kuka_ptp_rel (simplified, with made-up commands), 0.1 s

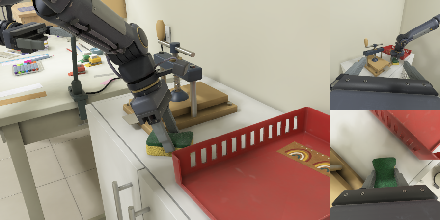R joints -7 47 12 88 121 -55 92, 573 -141 26, 27 -23 -94, -65 -76 0, 51. L joints 25 9 -8 129 85 70 30, 426 198 210, 64 -76 -7, -76 -64 -1, 110. Torso joints 429. Camera 287 -719 396, 39 82 -42, 89 -46 -7

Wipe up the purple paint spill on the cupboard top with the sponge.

R: PTP_REL {A1 0.55, A2 -0.16, A3 0.01, A4 -0.27, A5 0.11, A6 0.08, A7 -0.77}
R: GRIP(50.0)
